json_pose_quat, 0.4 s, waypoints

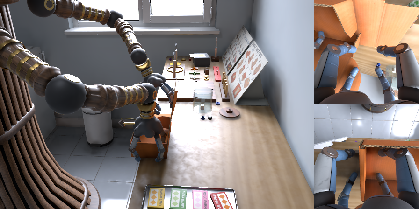R 618 -107 22, 0 -2 -100, 68 73 -1, 99, tips 0 -59 179, 59 0 179, -3 60 179, -59 0 179. L 663 179 100, 46 -23 -86, -63 59 -50, 89, tips 0 54 179, 54 0 179, 0 -54 179, -54 0 179. Base. Camera 798 -1160 799, -12 88 -45, 99 11 -3
{"right": {"position": [0.618, -0.107, 0.022], "rotation": [0.003, 0.368, 0.930, -0.007], "gripper": 0.099, "thumb": [0.000, -0.059, 0.179], "index": [0.059, 0.000, 0.179], "middle": [-0.003, 0.060, 0.179], "ring": [-0.059, 0.000, 0.179]}, "left": {"position": [0.663, 0.179, 0.100], "rotation": [0.170, -0.401, 0.876, -0.207], "gripper": 0.089, "thumb": [0.000, 0.054, 0.179], "index": [0.054, 0.000, 0.179], "middle": [0.000, -0.054, 0.179], "ring": [-0.054, 0.000, 0.179]}, "base": [0.000, 0.000, 0.000]}

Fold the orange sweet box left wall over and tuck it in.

{"right": {"position": [0.617, -0.110, 0.013], "rotation": [0.007, 0.369, 0.929, -0.024], "gripper": 0.102, "thumb": [0.000, -0.058, 0.179], "index": [0.061, -0.003, 0.181], "middle": [-0.005, 0.063, 0.180], "ring": [-0.059, -0.001, 0.179]}, "left": {"position": [0.632, 0.182, 0.099], "rotation": [0.167, -0.403, 0.875, -0.213], "gripper": 0.090, "thumb": [0.000, 0.055, 0.179], "index": [0.055, 0.000, 0.179]}}
